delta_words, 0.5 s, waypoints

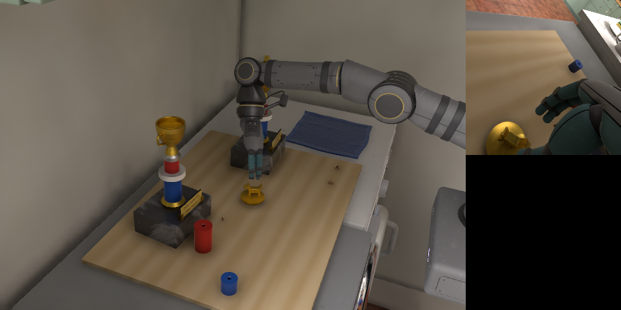R 73 598 942, 5 99 11, -5 12 -99, 43, tips 13 12 104, 20 67 105, 5 67 105. Base. Camera 702, 2 52 86, 100 -4 0

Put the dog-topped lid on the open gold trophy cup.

R right 2 down 26 away 1 ccw 9 tipleft 2 open 1t500500500i500500500m500500500 B500500500
